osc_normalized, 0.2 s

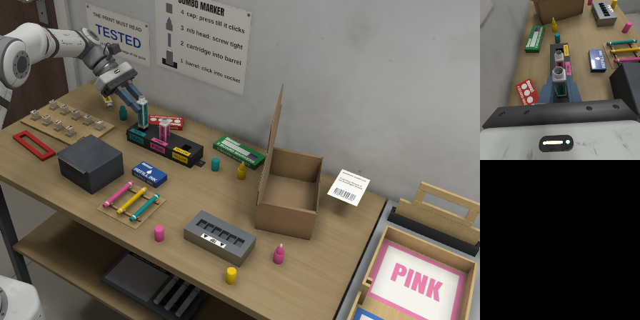R 665 -122 114, -20 -80 -57, -97 24 0, 21. Base. Camera -328 -614 819, 77 15 -63, 26 -96 9

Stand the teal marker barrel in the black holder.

[0.002, 0.002, -0.024, 0.000, 0.000, 0.000, 0.99, 0.000, 0.000, 0.000]
